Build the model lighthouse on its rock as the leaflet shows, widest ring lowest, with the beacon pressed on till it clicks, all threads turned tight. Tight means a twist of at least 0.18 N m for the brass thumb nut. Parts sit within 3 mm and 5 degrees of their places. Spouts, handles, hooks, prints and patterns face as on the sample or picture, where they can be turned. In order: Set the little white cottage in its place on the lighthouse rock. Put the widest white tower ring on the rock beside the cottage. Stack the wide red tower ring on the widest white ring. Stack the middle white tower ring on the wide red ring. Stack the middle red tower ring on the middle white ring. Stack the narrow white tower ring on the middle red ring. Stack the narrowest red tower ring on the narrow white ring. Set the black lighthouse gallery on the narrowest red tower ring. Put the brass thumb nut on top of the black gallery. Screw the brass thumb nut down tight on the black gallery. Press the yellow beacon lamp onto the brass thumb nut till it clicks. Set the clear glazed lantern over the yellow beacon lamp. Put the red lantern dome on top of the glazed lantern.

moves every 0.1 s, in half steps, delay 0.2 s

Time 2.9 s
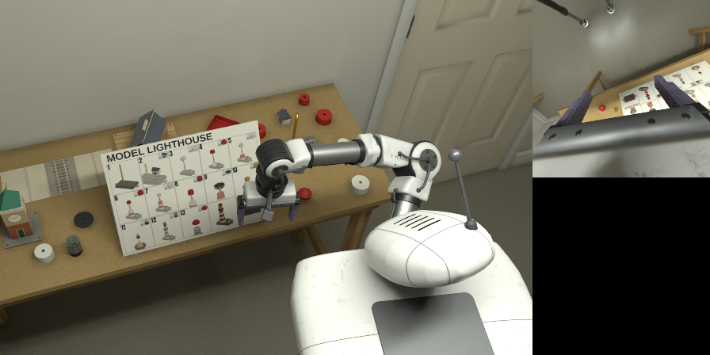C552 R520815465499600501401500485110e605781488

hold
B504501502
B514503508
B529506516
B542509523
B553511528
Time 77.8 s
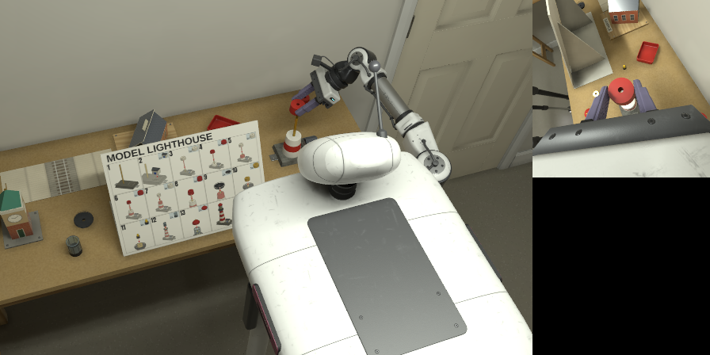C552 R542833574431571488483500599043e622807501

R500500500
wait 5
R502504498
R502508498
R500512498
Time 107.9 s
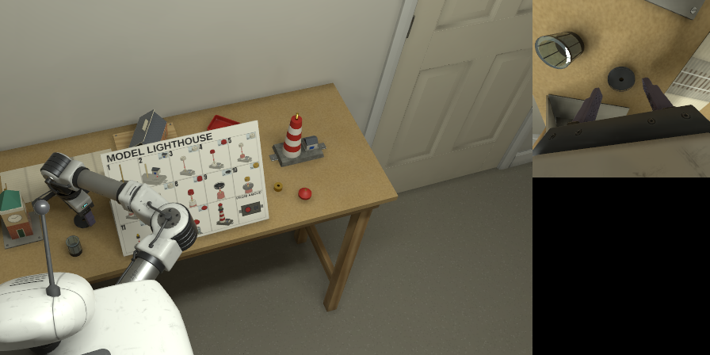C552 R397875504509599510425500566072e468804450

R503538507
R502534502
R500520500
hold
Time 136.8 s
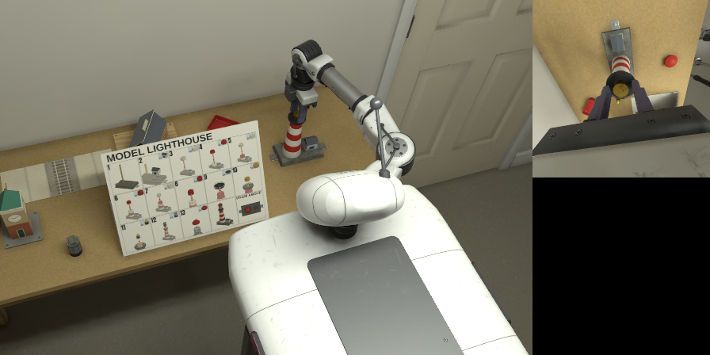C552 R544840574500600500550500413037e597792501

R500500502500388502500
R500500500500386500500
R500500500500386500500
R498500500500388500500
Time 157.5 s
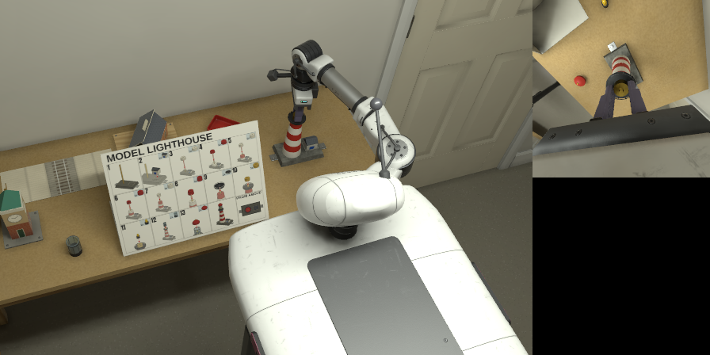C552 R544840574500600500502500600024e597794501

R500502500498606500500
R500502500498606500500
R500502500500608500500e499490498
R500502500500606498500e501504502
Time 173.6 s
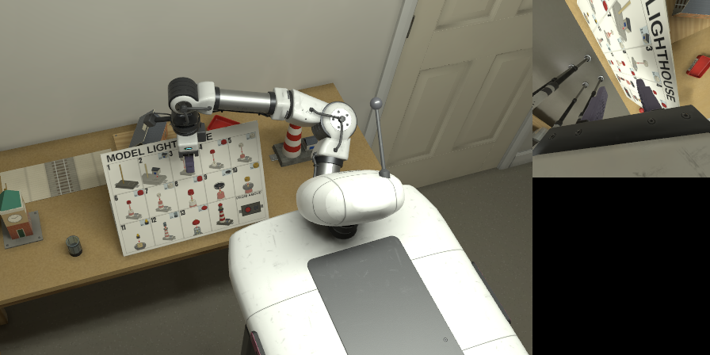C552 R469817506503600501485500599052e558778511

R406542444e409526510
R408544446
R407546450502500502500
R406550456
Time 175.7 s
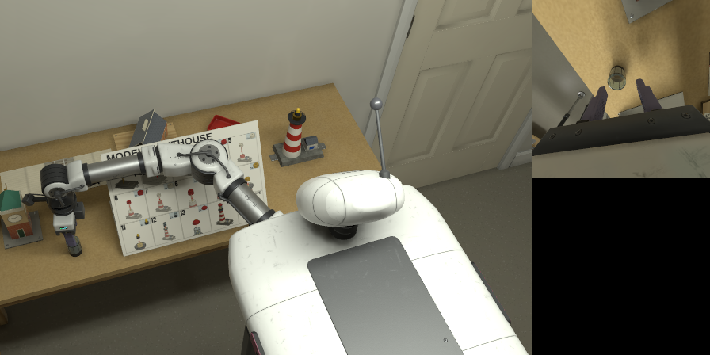C552 R396866480500600500485500599052e485805499

R497552487
R499544496
R500526500
R502510500
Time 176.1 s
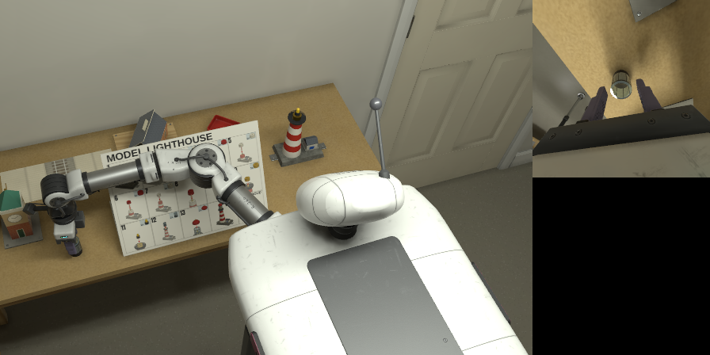C552 R395874478501600500485500599052e483808498

hold
R500500500
R500500500500500500479
hold
hold
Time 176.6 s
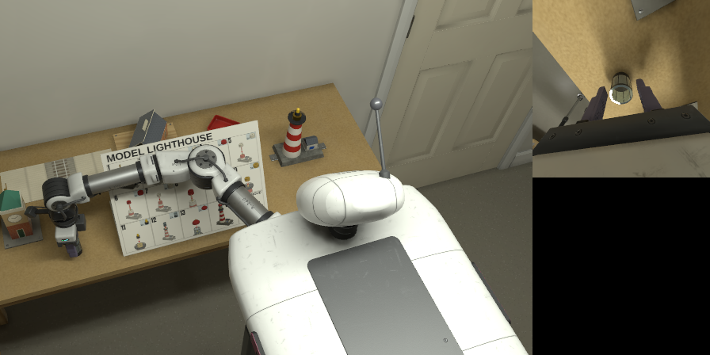C552 R395876478500600500485500599052e483810499

hold
R500500500500500500495
hold
hold
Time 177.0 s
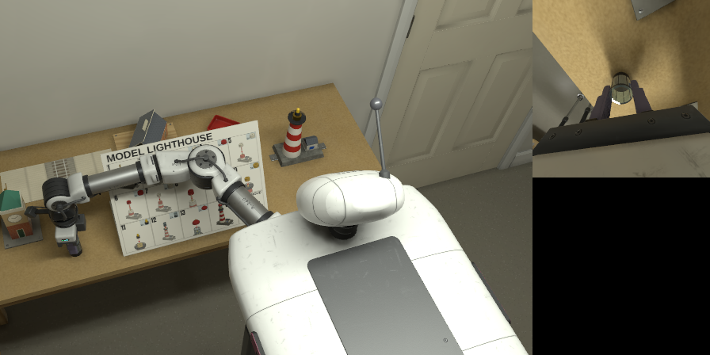C552 R395876478500600500485500599033e483810499

hold
R511476496
R527450492
R550434487
R573434486
R589438488
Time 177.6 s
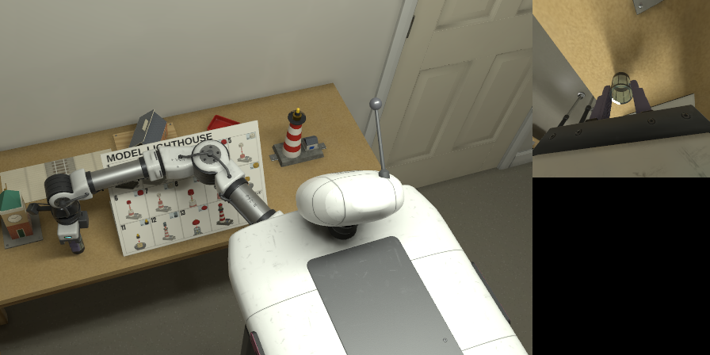C552 R400868477500600500485500599033e488805502

R596440493
R599444498
R600446504
R601448509
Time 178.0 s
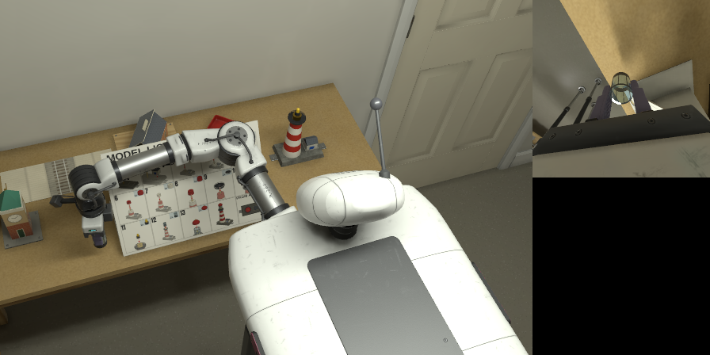C552 R417857475499600500485499599033e500797508

R600450513
R600452519
R599452523
R598454529e602488513
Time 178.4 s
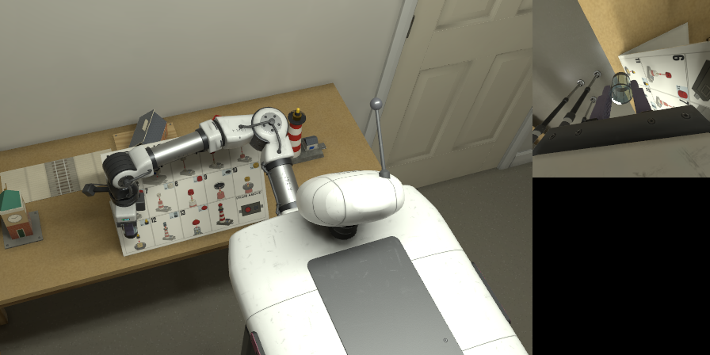C552 R440845478500600500485499599033e524788514

R597456533
R598458539
R597458543
R594458546
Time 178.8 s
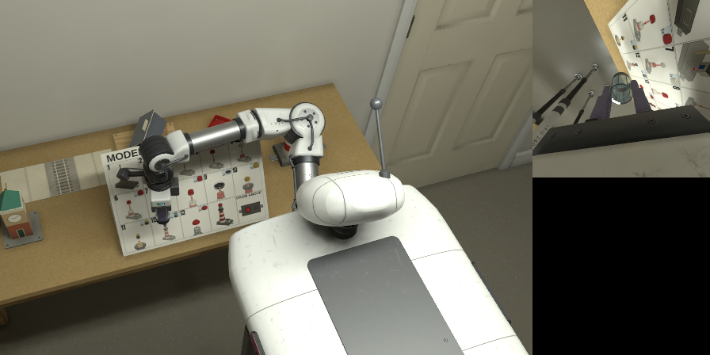C552 R458837484500600500485499599033e540786516

R593460550498498500500
R592464554
R589466558
R586468563
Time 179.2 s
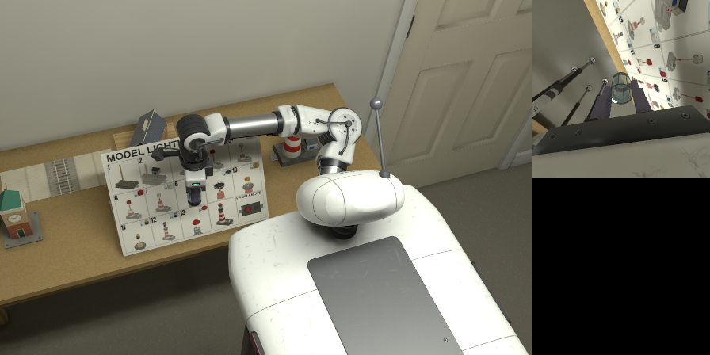C552 R478828494500600500484500599033e562787515

R585470567e584504466
R584472571e580492457
R582474572e569498460
R579478574e560496461
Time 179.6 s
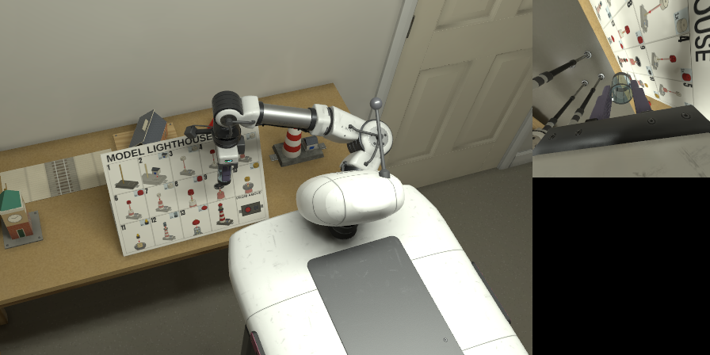C552 R496822507500600500484500599033e581790509

R576482579e553488459
R576482581e540494468
R573486585e531492472
R570490588e523484472
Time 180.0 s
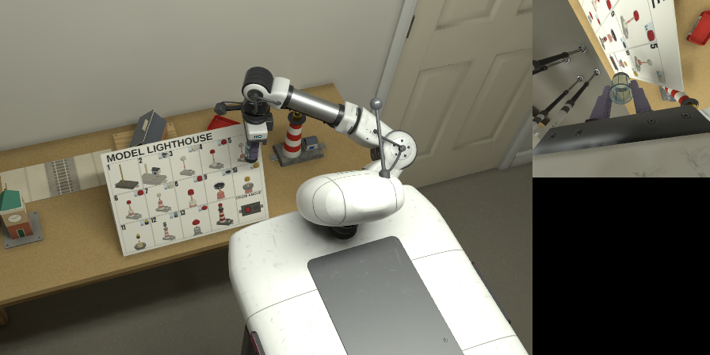C552 R512817523500600499484501599033e594788501

R566494589e514492483
R563496592
R560502596
R556508597
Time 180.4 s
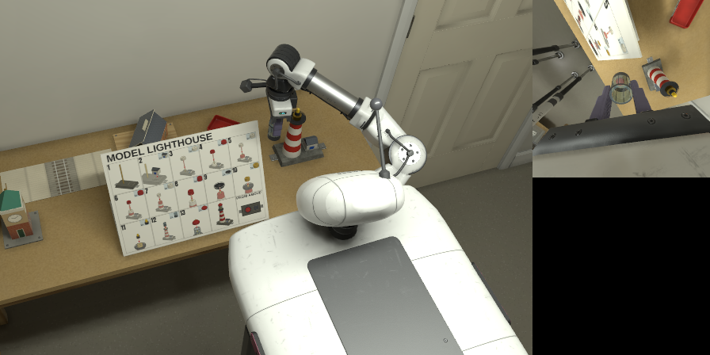C552 R527815541500600499484501599033e600787496

R552514596
R545520597
R539526591
R527530570
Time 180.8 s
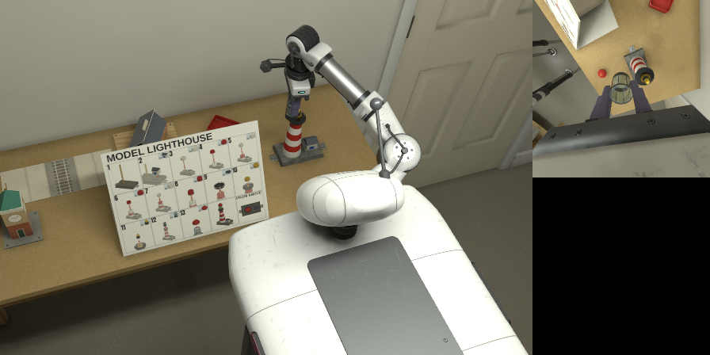C552 R540818564500600499484501599033e596791500

R514528546
R505518524
R498506508502498500500
hold
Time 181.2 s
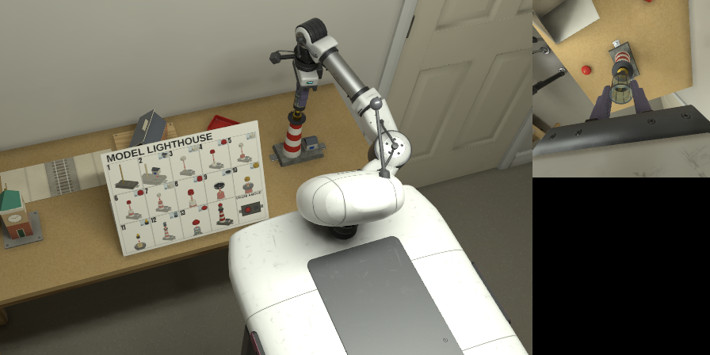C552 R544823574500600499484501599033e593793503

hold
R500504500
R500510500
R500518498e507500495
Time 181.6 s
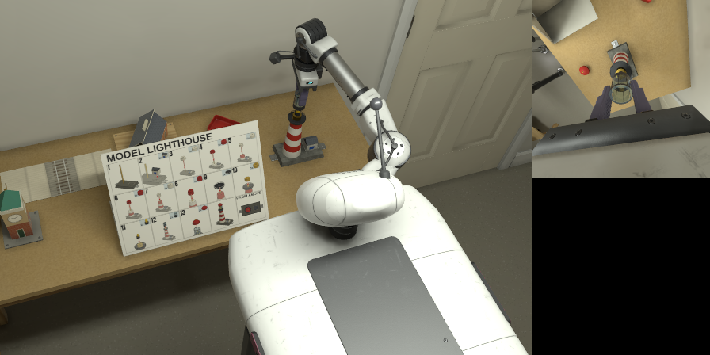C552 R544823574500600500483500599033e593794504

R500524498e507498495
R500526500e508496494
R498528500e508500494
R500528500e507502495
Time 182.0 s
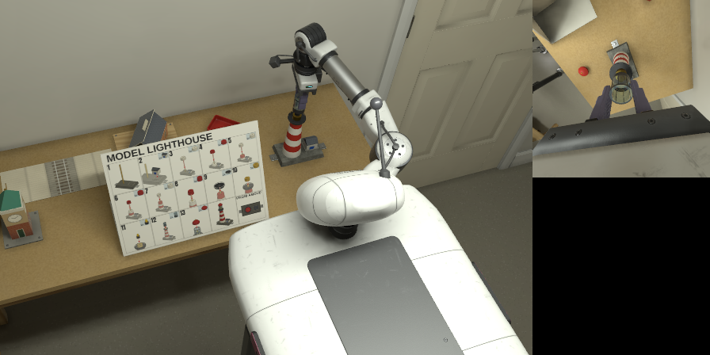C552 R544827574500600500483500599033e594794503

R500528500e507510497
R500526500
R500526500
R500516500
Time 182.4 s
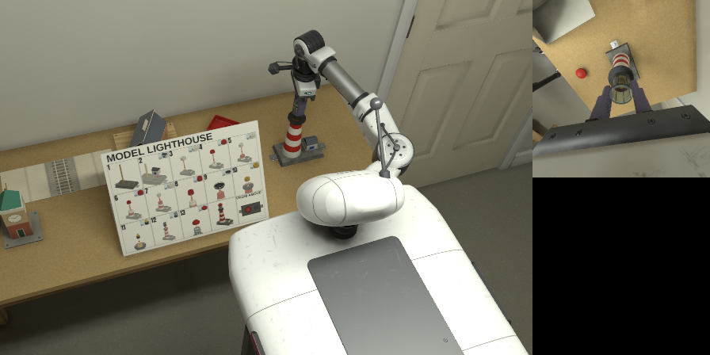C552 R544833574500600500483500599033e596794502

hold
hold
R500506500500500500514
hold
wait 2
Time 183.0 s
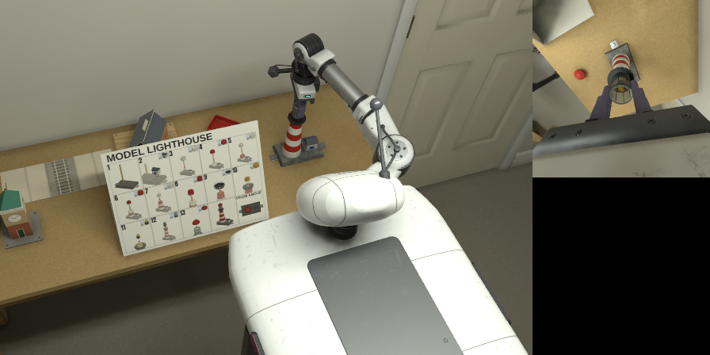C552 R544835574500600500483500599033e596796502

R500504500
hold
hold
hold
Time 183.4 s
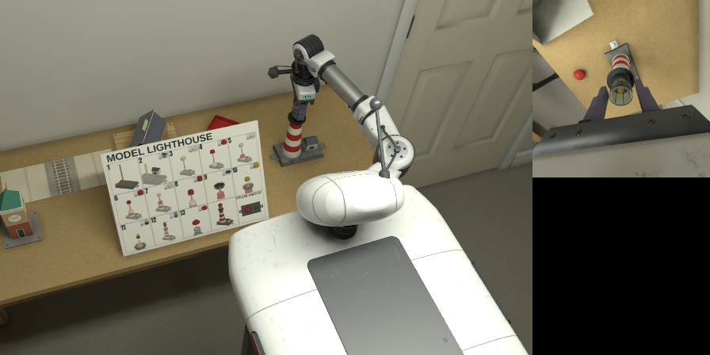C552 R544836574500600500483500599047e597796502

R502476498
R506450491500502500510
R514440466
R526450440
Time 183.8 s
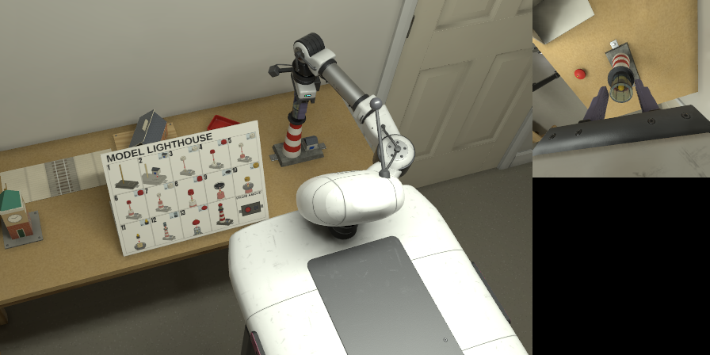C552 R544833574500600500483500599047e596795502

R531488421
R526528414
R519558418
R515574425
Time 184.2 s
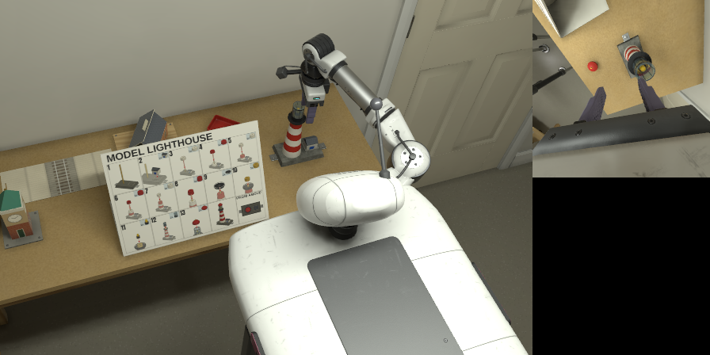C552 R550827559500600501484499599057e607792491

R509584432
R506590438
R504592446
R501592451498500501500
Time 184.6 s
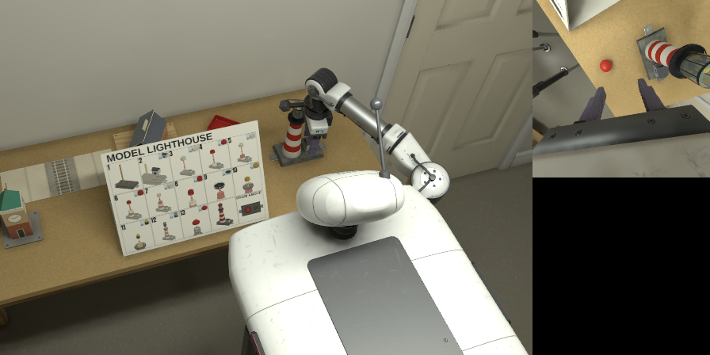C552 R552842546500600501484499599057e615797484

R499592459
R500588465
R500570475
R499550485500502500500
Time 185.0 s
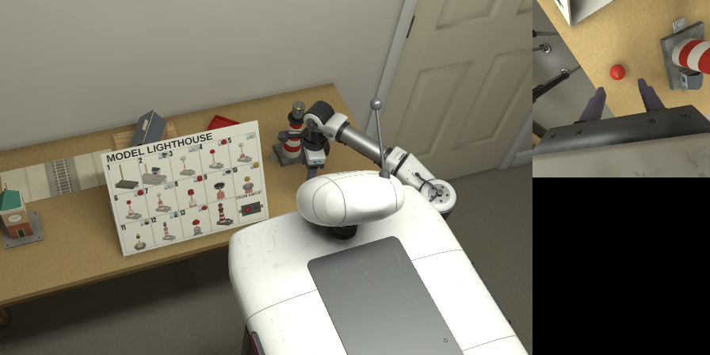C552 R553863536500600500484500599057e622809477

R499526496
hold
R500500500
hold
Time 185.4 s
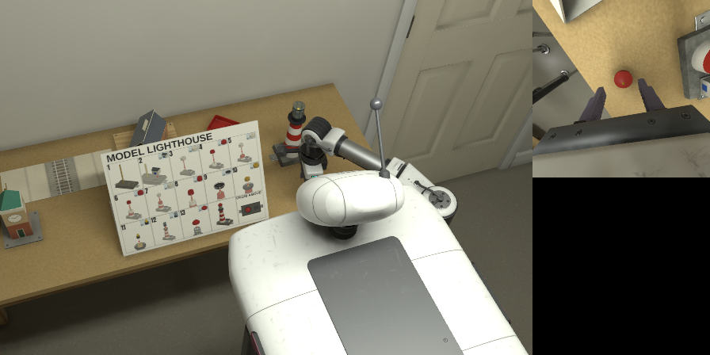C552 R553870534500600500485500599057e623812476

hold
R503524505
R506550508
R505560505
R503550503
R500530500
